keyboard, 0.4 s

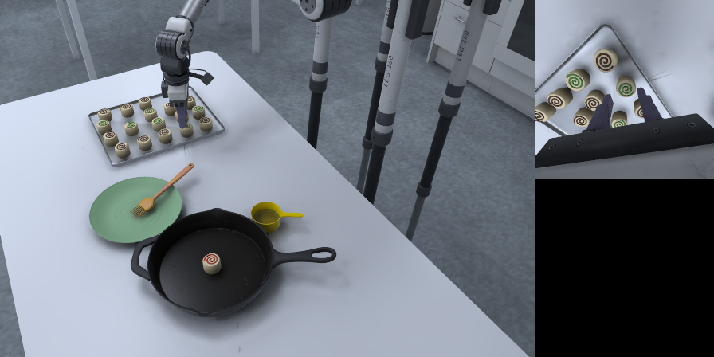R -241 779 1093, 1 100 0, 9 0 -100, 44. Base. Camera 1590, 0 68 73, 100 0 0

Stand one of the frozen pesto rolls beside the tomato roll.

> d2 f24 s2
